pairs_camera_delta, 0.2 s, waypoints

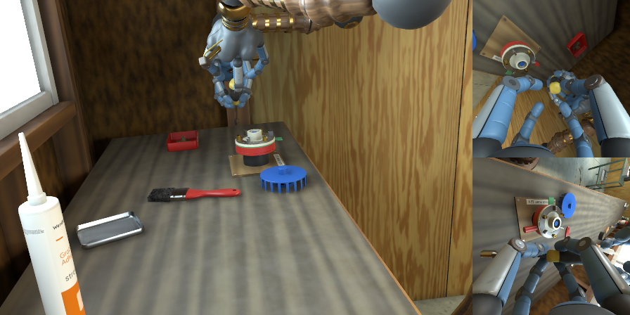R -3 -164 1312, 12 90 -42, -70 -23 -68, 23, tips 0 -20 176, 24 -2 177, -2 22 177, -19 -1 175. L -1 -218 1180, 1 49 87, -100 9 -4, 56, tips 0 38 179, 37 0 179, 0 -38 179, -38 0 179. Base. Camera 1383, -9 -94 -32

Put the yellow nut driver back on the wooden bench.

R: position x=+7 y=+9 z=-36 rotation rx=+8.3 ry=-7.0 rz=+0.9 grip=-15 thumb thumb_x=-1 thumb_y=+8 thumb_z=-5 index index_x=-17 index_y=+6 index_z=-9 middle middle_x=+8 middle_y=-16 middle_z=-9 ring ring_x=+11 ring_y=-1 ring_z=-6 | L: position x=+8 y=+13 z=-51 rotation rx=-2.2 ry=+0.6 rz=-0.4 grip=+1 thumb thumb_x=+0 thumb_y=+0 thumb_z=+0 index index_x=+0 index_y=+0 index_z=+0 middle middle_x=+0 middle_y=+0 middle_z=+0 ring ring_x=+0 ring_y=+0 ring_z=+0 | base forward=+0 left=+0 turn_left=+0.0
